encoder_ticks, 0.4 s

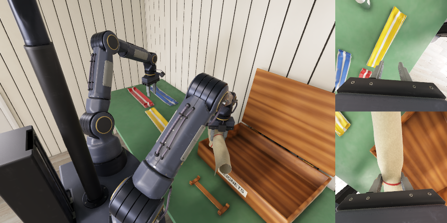R joints -26 55 -9 71 -13 62 -25, 555 -24 195, -1 0 -100, 79 -61 -1, 46. L joints 19 24 -11 82 -14 65 -94, 453 462 262, 0 0 -100, -94 -34 0, 41. Torso joints 593. Base. Camera -9 -464 794, 44 71 -55, 85 -53 -1
1751,2677,1947,2856,1903,2753,1760,46,2262,2321,1923,2983,1886,2790,980,41,593,0,0,2048

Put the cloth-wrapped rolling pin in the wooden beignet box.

1843,2668,1978,2819,1868,2773,1553,39,2263,2321,1923,2983,1886,2789,979,41,593,0,0,2048
